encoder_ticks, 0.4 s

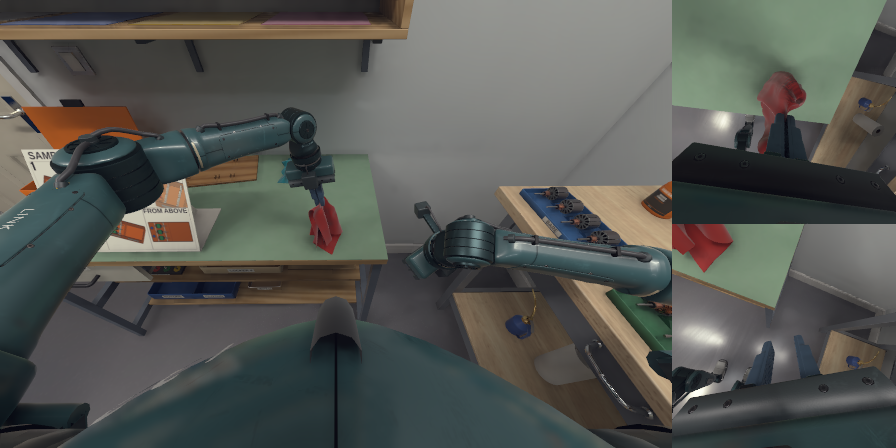R joints 61 57 -84 132 39 -79 44, 403 -190 127, 46 2 -89, 51 -83 24, 29. L joints 85 15 -93 64 94 -77 48, 563 45 165, 0 -16 -99, 0 -99 16, 2. Torso joints 471. Base. Head 0 48. Camera 109 0 577, 67 0 -74, 0 -100 0
2740,2698,1092,3553,2495,1147,2547,29,3019,2223,994,2781,3116,1167,2599,2,471,0,0,2048,2048,2594

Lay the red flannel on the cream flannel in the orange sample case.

2649,2627,1099,3560,2308,1133,2778,29,3019,2223,994,2781,3116,1167,2600,0,471,0,0,2048,2049,2594
